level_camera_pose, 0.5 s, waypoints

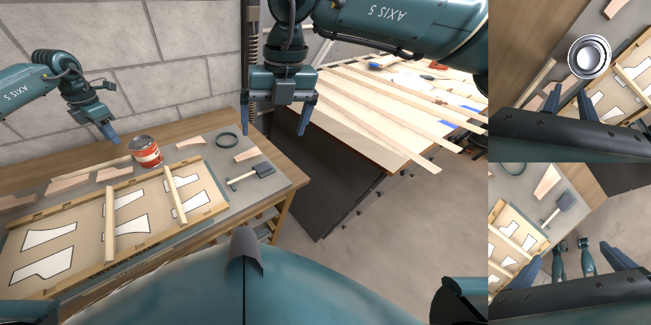R 63 206 302, 0 100 0, 100 0 0, 110. L -423 322 420, 1 100 0, 85 0 -52, 31. Base. Head 0 46. Camera 483, 0 72 69, 100 0 0
R516552325500600500600500500110 L394580355501600500585500448031 B500500500 E500500

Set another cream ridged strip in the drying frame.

L376600362500600500550500413031 E501500
